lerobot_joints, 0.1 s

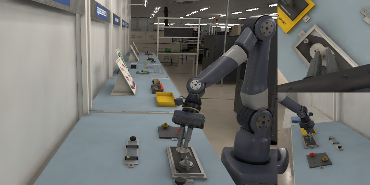R joints -17 8 120 39 37 103, 366 181 83, 22 47 -86, 90 -43 0, 13. Torso joints 434. Camera 454 1160 481, 8 -97 -21, -100 -8 2
{"j1.pos": -16.6, "j2.pos": 8.1, "j3.pos": 119.7, "j4.pos": 39.4, "j5.pos": 37.4, "j6.pos": 103.2, "grip.pos": 12, "t1.pos": 434.4}

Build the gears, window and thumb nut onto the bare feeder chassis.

{"j1.pos": -16.5, "j2.pos": 8.9, "j3.pos": 120.1, "j4.pos": 40.5, "j5.pos": 36.5, "j6.pos": 101.8, "grip.pos": 0, "t1.pos": 434.5}
